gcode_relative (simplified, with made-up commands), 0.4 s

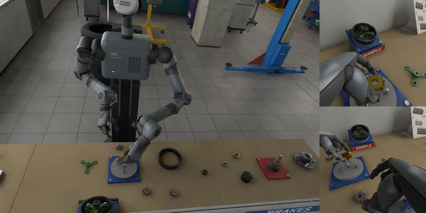R 368 -64 99, 28 53 -80, 82 -56 -8, 35, tips 17 11 124, 27 82 125, 6 44 75, -13 40 67. L 551 7 96, -19 -52 -83, -97 24 7, 25, tips 16 -17 123, 26 -72 125, 6 -45 63, -14 -43 56. Base. Camera 1277 1 1034, -77 16 -62, 10 99 13

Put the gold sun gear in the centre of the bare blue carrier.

T1 G91 G1 X0.0 Y0.0 Z0.0 A0.0 B0.0 C0.0 S35.1
T2 G91 G1 X0.3 Y2.0 Z-2.6 A0.0 B0.0 C0.0 S10.6
